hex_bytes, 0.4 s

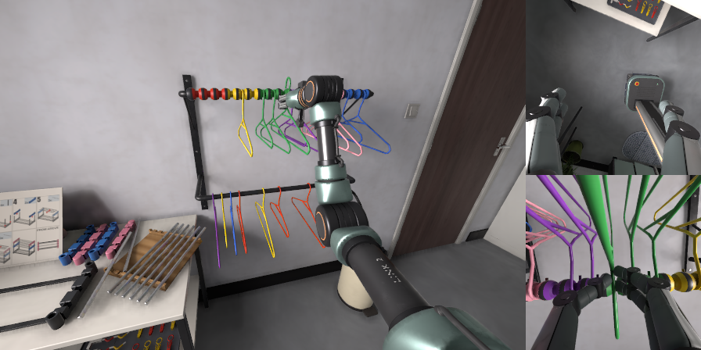R 89 33 726, -24 16 96, -97 -2 -24, 1, tips 0 -10 145, 12 8 146, -12 8 147. L -494 289 -36, 0 100 0, 87 0 50, 126, tips 0 75 145, 12 -74 147, -12 -74 147. Base. Head -30 23. Camera 642, 0 39 92, 100 0 0

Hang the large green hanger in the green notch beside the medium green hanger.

7ED7FC85B800800800FF4800800800800800800800800800800800800800800800000800800800800800800800800800800800800800800
